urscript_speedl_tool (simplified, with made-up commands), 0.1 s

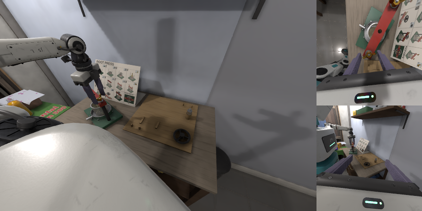R 424 142 -62, -55 18 81, 83 6 55, 128. L -321 346 459, -3 100 6, 15 -6 99, 62. Base. Head 43 41. Camera 552, 0 66 75, 100 0 0

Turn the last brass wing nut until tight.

right: speedl(in_tool([0.000, 0.000, 0.000, 0.00, 0.00, 0.00]), a=5)
right: rq_move(0)
left: speedl(in_tool([-0.001, 0.004, 0.005, 0.16, -0.03, -1.61]), a=5)
left: rq_move(131)
set_base([0.000, 0.000, 0.00])
set_head([0.00, 0.00])
